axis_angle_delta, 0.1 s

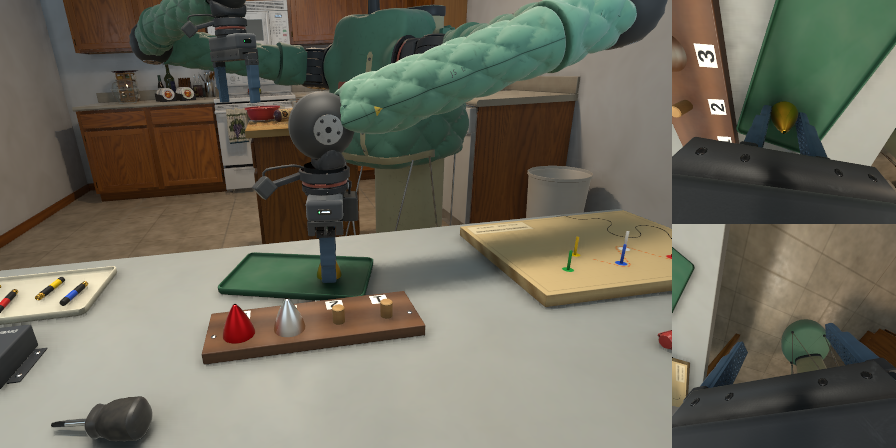R 634 98 1061, 0 0 -100, 0 -100 0, 110. L 766 496 827, 0 -1 -100, -71 -70 0, 36. Camera 1148 907 1102, -66 -67 -35, -70 71 -5

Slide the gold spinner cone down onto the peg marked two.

right position: 0.0 0.0 0.0; rotation: 0.67 -0.74 -0.09 0.1
left position: 0.3 0.3 3.1; gripper: 3.5
